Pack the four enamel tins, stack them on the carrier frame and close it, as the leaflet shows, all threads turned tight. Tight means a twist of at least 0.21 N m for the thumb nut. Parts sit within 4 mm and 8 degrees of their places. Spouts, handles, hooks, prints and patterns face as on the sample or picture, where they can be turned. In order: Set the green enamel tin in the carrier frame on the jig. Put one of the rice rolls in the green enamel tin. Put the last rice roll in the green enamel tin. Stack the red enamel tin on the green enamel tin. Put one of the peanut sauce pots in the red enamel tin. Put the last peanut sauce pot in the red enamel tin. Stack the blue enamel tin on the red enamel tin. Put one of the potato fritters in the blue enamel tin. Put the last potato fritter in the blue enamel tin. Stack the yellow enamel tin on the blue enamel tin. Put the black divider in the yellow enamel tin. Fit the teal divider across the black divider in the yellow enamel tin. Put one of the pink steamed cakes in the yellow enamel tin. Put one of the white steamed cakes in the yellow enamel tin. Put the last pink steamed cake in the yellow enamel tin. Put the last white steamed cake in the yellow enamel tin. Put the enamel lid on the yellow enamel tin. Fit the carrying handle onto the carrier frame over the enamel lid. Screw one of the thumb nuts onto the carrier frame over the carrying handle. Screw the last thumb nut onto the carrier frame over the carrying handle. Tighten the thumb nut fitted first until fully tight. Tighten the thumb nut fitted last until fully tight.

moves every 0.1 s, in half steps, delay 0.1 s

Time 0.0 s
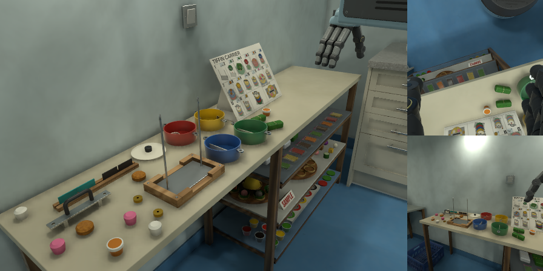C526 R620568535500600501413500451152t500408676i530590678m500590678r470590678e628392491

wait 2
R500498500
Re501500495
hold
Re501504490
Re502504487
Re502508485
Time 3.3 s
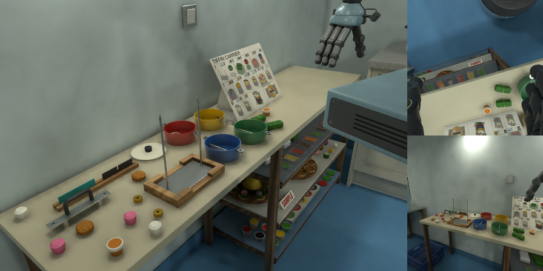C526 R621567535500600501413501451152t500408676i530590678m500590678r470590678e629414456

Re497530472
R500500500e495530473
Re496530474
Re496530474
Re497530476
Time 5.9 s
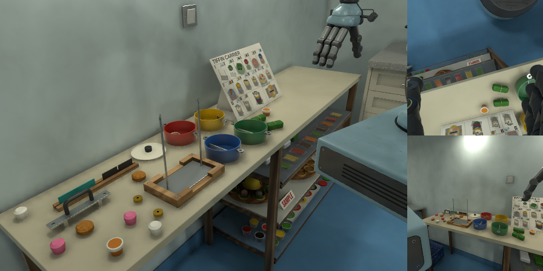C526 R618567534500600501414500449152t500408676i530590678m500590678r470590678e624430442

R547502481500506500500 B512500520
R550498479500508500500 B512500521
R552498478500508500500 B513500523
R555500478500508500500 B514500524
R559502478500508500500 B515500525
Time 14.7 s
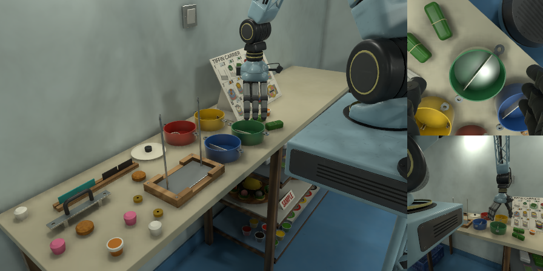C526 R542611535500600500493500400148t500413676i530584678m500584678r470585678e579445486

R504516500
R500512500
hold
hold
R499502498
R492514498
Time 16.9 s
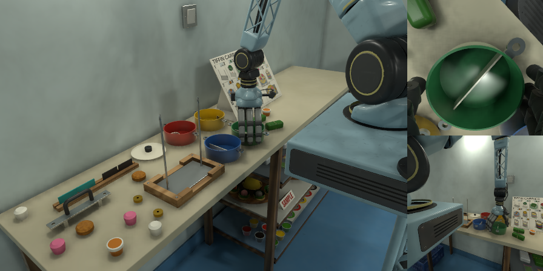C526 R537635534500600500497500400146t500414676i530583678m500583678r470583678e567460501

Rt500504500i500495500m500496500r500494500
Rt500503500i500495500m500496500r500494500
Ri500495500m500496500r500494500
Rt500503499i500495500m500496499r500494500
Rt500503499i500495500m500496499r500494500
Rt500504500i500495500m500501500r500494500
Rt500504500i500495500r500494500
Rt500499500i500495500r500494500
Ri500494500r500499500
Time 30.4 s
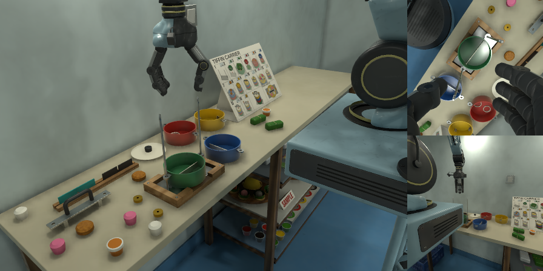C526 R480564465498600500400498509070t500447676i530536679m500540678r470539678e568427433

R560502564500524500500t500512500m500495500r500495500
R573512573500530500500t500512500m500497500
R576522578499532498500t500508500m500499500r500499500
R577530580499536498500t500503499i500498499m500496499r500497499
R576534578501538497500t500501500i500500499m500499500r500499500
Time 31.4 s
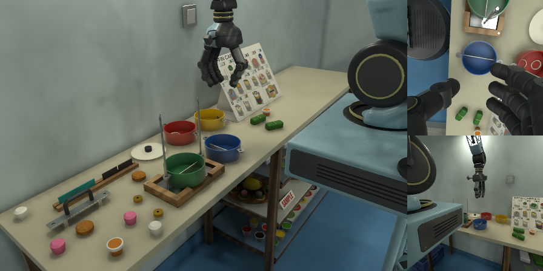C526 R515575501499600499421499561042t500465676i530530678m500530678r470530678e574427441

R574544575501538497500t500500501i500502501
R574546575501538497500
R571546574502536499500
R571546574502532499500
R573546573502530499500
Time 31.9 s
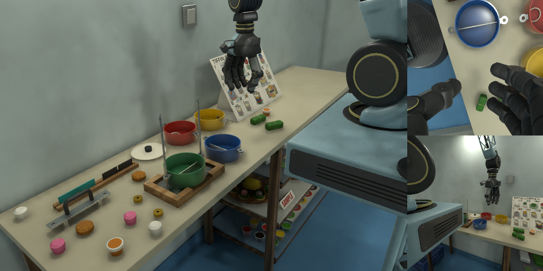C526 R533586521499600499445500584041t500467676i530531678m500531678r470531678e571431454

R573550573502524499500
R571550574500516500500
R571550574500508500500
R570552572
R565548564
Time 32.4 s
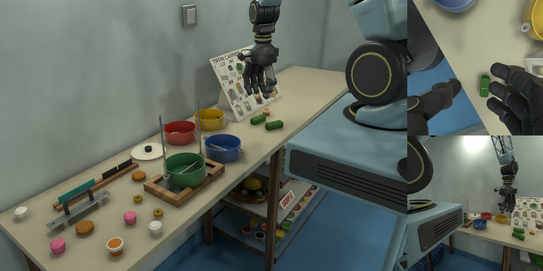C526 R551599540499600499462501592041t500467676i530531678m500531678r470531678e570439472

R557546559
R549540550
R541536541
R526538527
R512544512
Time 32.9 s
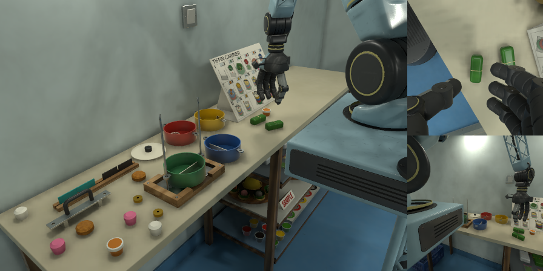C526 R565610554500600499462501592041t500467676i530531678m500531678r470531678e574448488

R502542503
R500532500
R500518500
hold
hold
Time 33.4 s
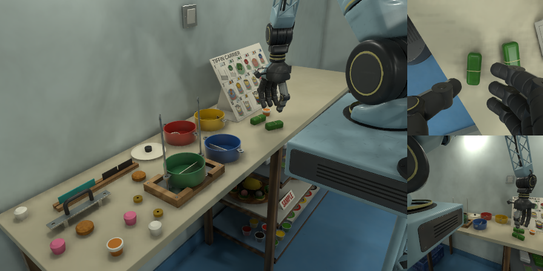C526 R567619556500600499462501592041t500467676i530531678m500531678r470531678e574453495

hold
hold
R502518496
R504538495502502499500
R504554495
R503558498
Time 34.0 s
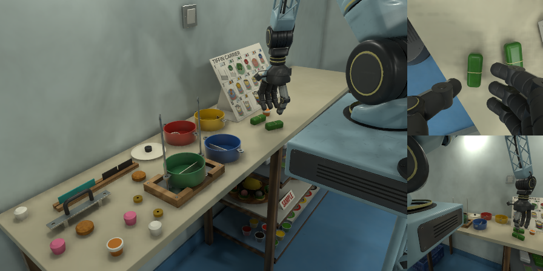C526 R567623556500600500462500593041t500467676i530531678m500531678r470531678e574455497

R502554499
R500546500
R499534498
R500522500
R502512499
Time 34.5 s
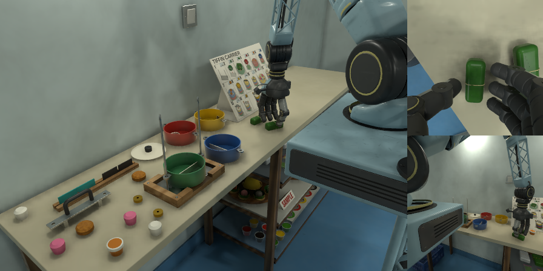C526 R568635556500600500463500593041t500467676i530531678m500531678r470531678e572463505

R500504500
hold
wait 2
Rt500502500i500498500m500499500r500498500
Rt500505500i500494500m500495500r500495500
R500498500t500505500
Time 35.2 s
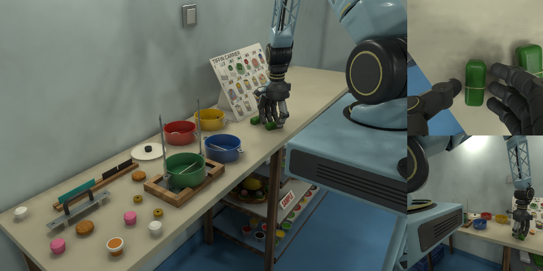C526 R568637556500600500463500593040t500468676i530530678m500531678r470530678e572464506

Rt500505500i500494500r500495500
Rt500505500i500494500m500496500r500495500
Rt500505500i500494500m500496500r500495500
Rt500500499i500499499m500496500r500499500
Rt500501499i500498499m500501500
Rt500504499i500497499m500499500r500498499
hold
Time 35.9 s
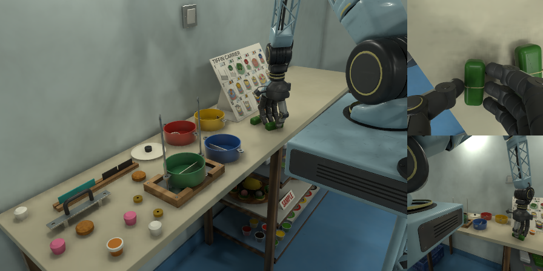C526 R568637556500600500463500593030t500471676i530524678m500525678r470525678e572464506

Rt500505499
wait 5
R500480500
R500458500
R500438500
R501434497
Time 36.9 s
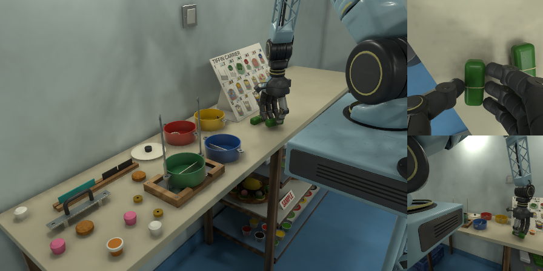C526 R568631555500600500463500593029t500472676i530524679m500525678r470525678e573461503

R503442489
R502452476
R494456455
R483454433
R471450417
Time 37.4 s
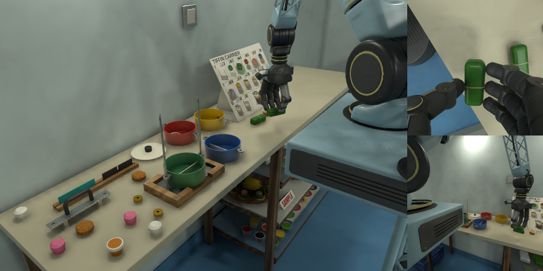C526 R567618549500600500463500593029t500472676i530524679m500525678r470525678e574451492

R462446411
R452446410
R448448410
R442450413498494501500
R440450417498490501500
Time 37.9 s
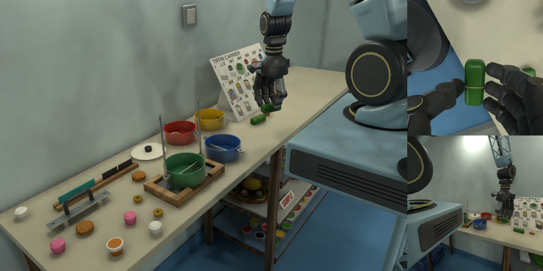C526 R556604526500600501462499593029t500472676i530524679m500525678r470525678e571438470

R438450418498486501500
R436452417497484499500
R433452417499484498500
R431454421500484500500
R429454422498482501500
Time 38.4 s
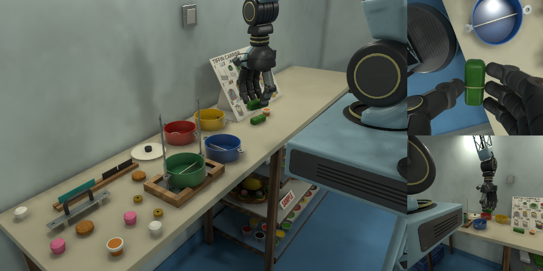C526 R540592505500600501451499587029t500472676i530524679m500525678r470525678e573429449

R429456422498482501500
R425458424498482501500
R423460423498480501500
R420460427498482501500
R419462428498482501500
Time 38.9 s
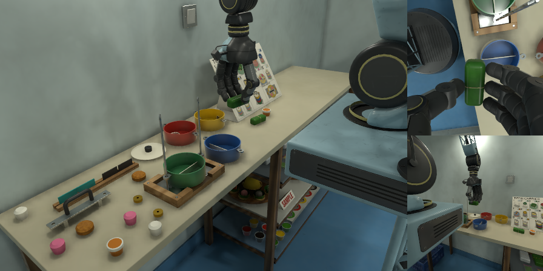C526 R521581484500600501437499578029t500472676i530524679m500525678r470525678e577425434

R415466430497482499500
R412470432497482499500
R411474439498484501500
R415480444498486501500
R422488456498488501500
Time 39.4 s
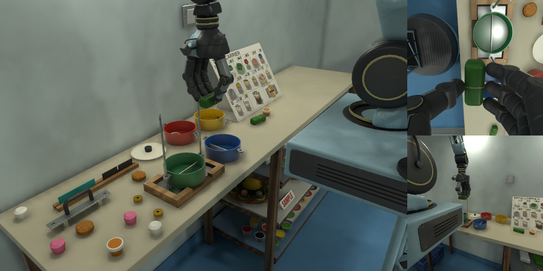C526 R499573467500600501426499567029t500472676i530524679m500525678r470525678e575425429

R427496469498490501500
R442506482498494501500
R454516490499496503500
R473536498
R491554501
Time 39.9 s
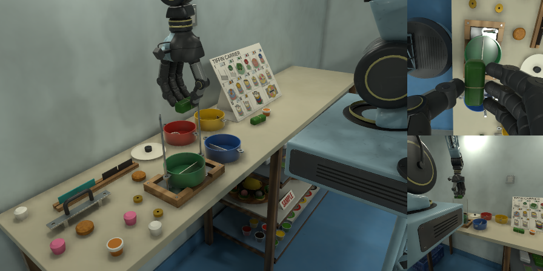C526 R483574461500600500422500562029t500472676i530524679m500525678r470525678e565427432

R501580502
R503600501500498500500
R500610500
R500610500
R503600501
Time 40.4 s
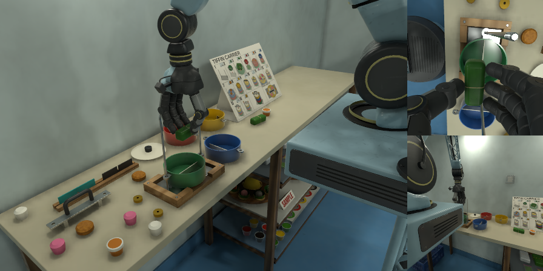C526 R483597461500600500421500561029t500472676i530524679m500525678r470525678e549434439

R503588501
R500574500
R500562500
R501546502
R501532502
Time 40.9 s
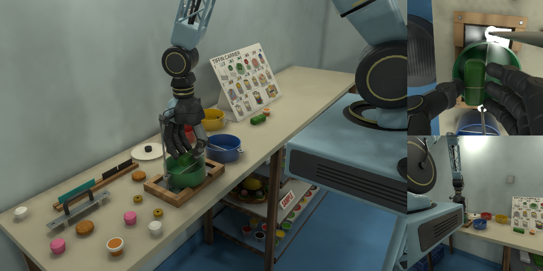C526 R483618461500600500421500561029t500472676i530524679m500525678r470525678e532444446

R502516499
hold
hold
hold
R499512503500502500500
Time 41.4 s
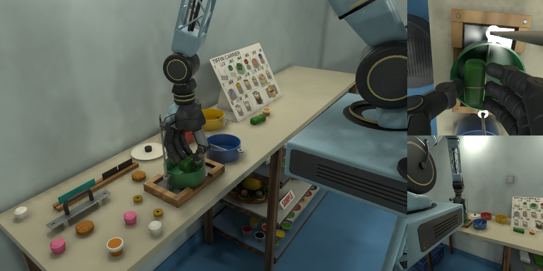C526 R483621461500600500421500561029t500472676i530524679m500525678r470525678e529447447

R499524503500504500500
R499526503
R498518501
R500510500
hold
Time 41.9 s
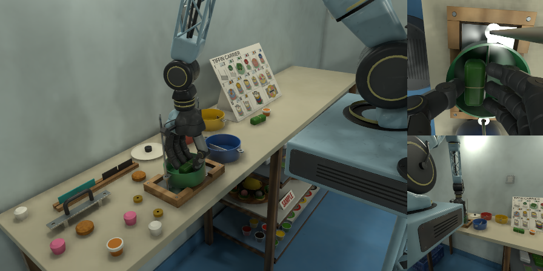C526 R483626461500600500422500563029t500472676i530524679m500525678r470525678e525450449

hold
hold
hold
Rt500503499i500498499m500499499
Rt500501500i500499500r500499500
Rt500499500i500501500m500501500r500501500
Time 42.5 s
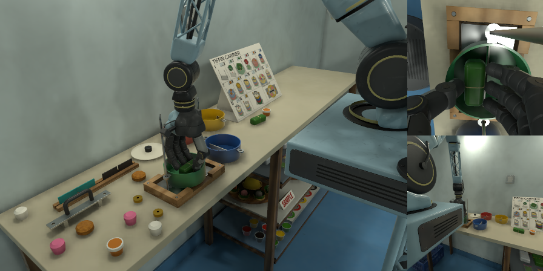C526 R483626461500600500422500563029t500472676i530524679m500525678r470525678e525450449

hold
Rt500499500i500501500m500502501r500502500
Rt500499500i500501500m500502500
Ri500503500m500502500r500502500
Rr500501500
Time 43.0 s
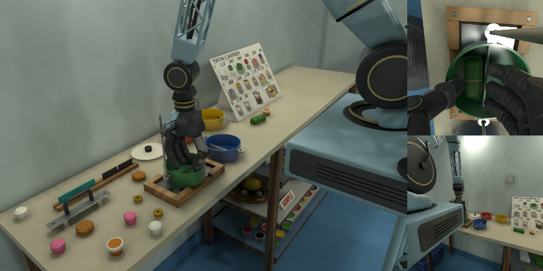C526 R483626461500600500422500563032t500471676i530525679m500526678r470527678e525450449

hold
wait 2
R500498500
R500494500
R500490500
R502490499
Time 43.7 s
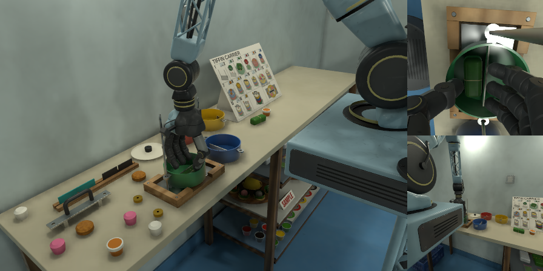C526 R483625461500600500422500563034t500470676i530528679m500527678r470527678e525450449

R502492499
hold
hold
hold
R500480500t500498500i500502500m500503500r500503500
R500456500t500497500i500503500m500504500r500504500
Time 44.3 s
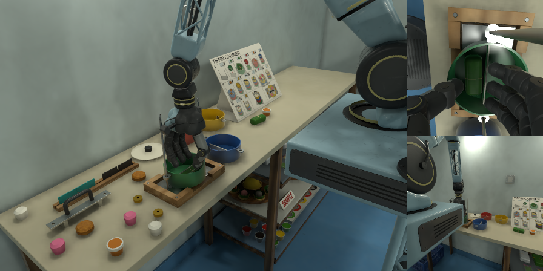C526 R483624461500600500422500563034t500470676i530528679m500527678r470527678e526449448

R500426500
R501408502
R500394500
R500388500
R500386500
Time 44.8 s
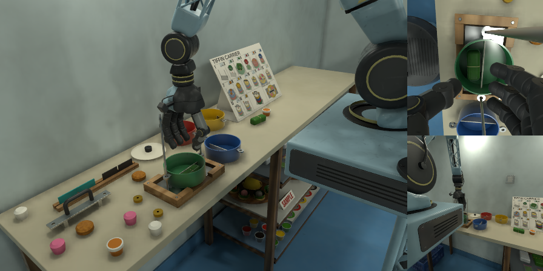C526 R483605461499600500422499563040t500467676i530530679m500531678r470531678e541438443

R498386501
R500392500
R499400498
R498412501
R499426503
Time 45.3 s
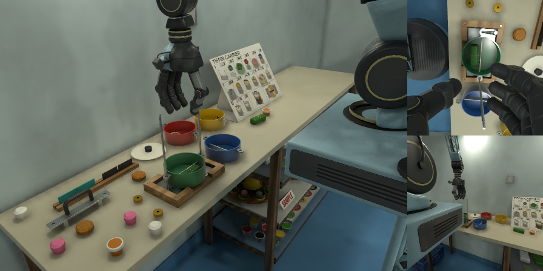C526 R483577461499600501422499563041t500467676i530530679m500531678r470531678e562428433

R505444509
R510458517499502498500
R523476538
R535492558500502500500
R550510575500504500500
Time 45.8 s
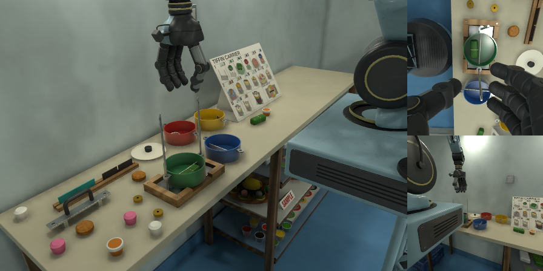C526 R485563465500600500423500563041t500467676i530530679m500531678r470531678e571426429

R558520587500504500500
R559530593500504500500
R558534591500504500500
R559538588500504500500
R559540588502506499500
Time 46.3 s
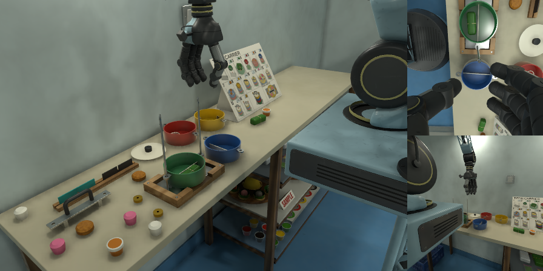C526 R499569487499600500425500566041t500467676i530530679m500531678r470531678e571426435

R559542588502506499500
R557544589502506499500
R556546588
R555546586502504499500
R556548585502506499500
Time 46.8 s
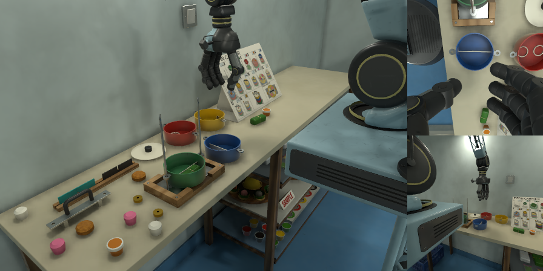C526 R514580509500600500428500569041t500467676i530530679m500531678r470531678e567430448

R556548585503506501500
R556550585501506502500
R556550585500506500500
R555552583
R554552584502504499500
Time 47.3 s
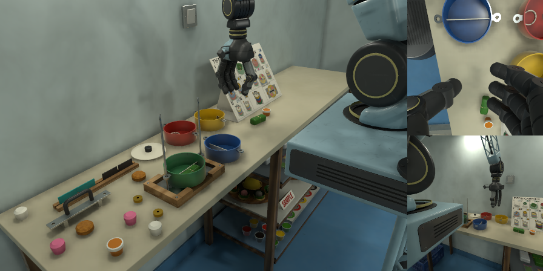C526 R528592532500600499432500573041t500467676i530530679m500531678r470531678e564437465

R554552584503506501500
R553554583503506501500
R553554580
R551552579502504499500
R546548572
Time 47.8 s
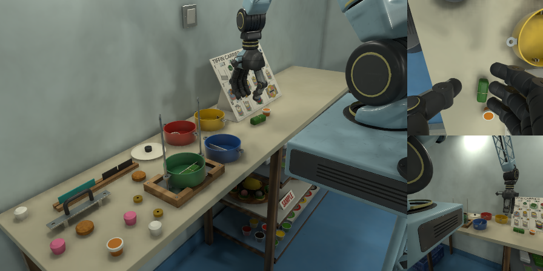C526 R542606553500600500434500576041t500467676i530530679m500531678r470531678e565448485

R541544564501504502500
R534538552
R529532541502502499500
R520524530
R514518522
